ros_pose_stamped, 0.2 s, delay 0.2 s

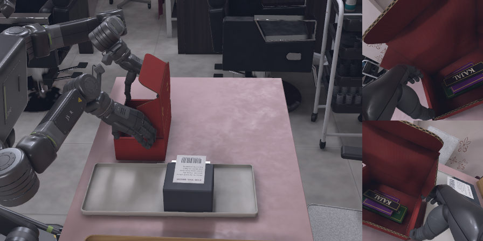R 470 -112 87, 0 31 -95, 100 -5 -2, 77, tips 15 0 124, 22 91 125, 4 94 125, -12 94 122, -27 94 107. L 470 106 89, 0 -1 -100, -100 -7 0, 78, tips 14 0 124, 20 -94 125, 4 -92 125, -12 -94 122, -28 -95 107. Base. Camera 710 -1306 908, -7 84 -54, 100 7 -3
right_pose: {position: {x: 0.4699, y: -0.1119, z: 0.0873}, orientation: {x: -0.716, y: -0.681, z: -0.106, w: 0.112}}
right_gripper: {position: 0.0773}
right_thumb: {thumb_x: 0.0150, thumb_y: 0.0002, thumb_z: 0.1244}
right_index: {index_x: 0.0221, index_y: 0.0913, index_z: 0.1250}
right_middle: {middle_x: 0.0043, middle_y: 0.0938, middle_z: 0.1250}
right_ring: {ring_x: -0.0125, ring_y: 0.0936, ring_z: 0.1218}
right_little: {little_x: -0.0271, little_y: 0.0944, little_z: 0.1072}
left_pose: {position: {x: 0.4699, y: 0.1056, z: 0.0886}, orientation: {x: 0.730, y: -0.683, z: 0.001, w: 0.003}}
left_gripper: {position: 0.0779}
left_thumb: {thumb_x: 0.0139, thumb_y: -0.0004, thumb_z: 0.1244}
left_index: {index_x: 0.0205, index_y: -0.0943, index_z: 0.1249}
left_middle: {middle_x: 0.0037, middle_y: -0.0924, middle_z: 0.1253}
left_ring: {ring_x: -0.0124, ring_y: -0.0938, ring_z: 0.1216}
left_little: {little_x: -0.0276, little_y: -0.0950, little_z: 0.1068}
base: {forward: 0.0000, left: 0.0000, turn_left: 0.000}

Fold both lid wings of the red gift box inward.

right_pose: {position: {x: 0.4691, y: -0.1109, z: 0.0743}, orientation: {x: -0.717, y: -0.681, z: -0.094, w: 0.117}}
right_gripper: {position: 0.0786}
right_thumb: {thumb_x: 0.0144, thumb_y: -0.0004, thumb_z: 0.1239}
right_index: {index_x: 0.0221, index_y: 0.0943, index_z: 0.1250}
right_middle: {middle_x: 0.0043, middle_y: 0.0941, middle_z: 0.1251}
right_ring: {ring_x: -0.0125, ring_y: 0.0938, ring_z: 0.1217}
right_little: {little_x: -0.0273, little_y: 0.0952, little_z: 0.1069}
left_pose: {position: {x: 0.4686, y: 0.1069, z: 0.0909}, orientation: {x: 0.728, y: -0.685, z: -0.002, w: 0.003}}
left_gripper: {position: 0.0775}
left_thumb: {thumb_x: 0.0148, thumb_y: -0.0012, thumb_z: 0.1248}
left_index: {index_x: 0.0212, index_y: -0.0930, index_z: 0.1252}
left_middle: {middle_x: 0.0038, middle_y: -0.0930, middle_z: 0.1253}
left_ring: {ring_x: -0.0125, ring_y: -0.0944, ring_z: 0.1216}
left_little: {little_x: -0.0274, little_y: -0.0954, little_z: 0.1075}
